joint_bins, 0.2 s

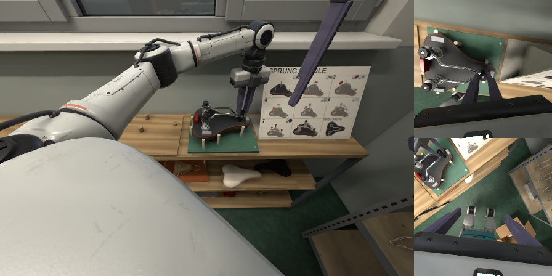R joints 138 7 -99 78 -43 99 -110, 372 10 353, 0 0 -100, 0 -100 0, 128. L joints 93 33 -82 62 88 -99 88, 590 266 125, 0 0 -100, 86 -51 0, 22. Torso joints 277. Base. Camera 130 53 466, 51 46 -73, 67 -75 0

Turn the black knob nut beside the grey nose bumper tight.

128 128 128 128 128 128 128 255 129 129 125 130 130 130 41 0 129 128 128 128
